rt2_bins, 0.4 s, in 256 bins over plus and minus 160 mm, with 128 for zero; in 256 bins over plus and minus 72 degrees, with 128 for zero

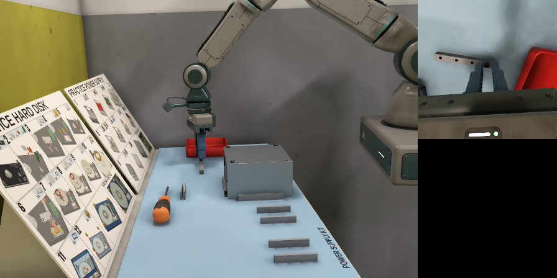R 623 -39 44, 0 0 -100, 42 -91 0, 15. Base. Camera 422 1097 369, 15 -96 -24, -99 -14 -3

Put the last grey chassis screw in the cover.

0 128 128 123 128 128 128 221 128 128 128
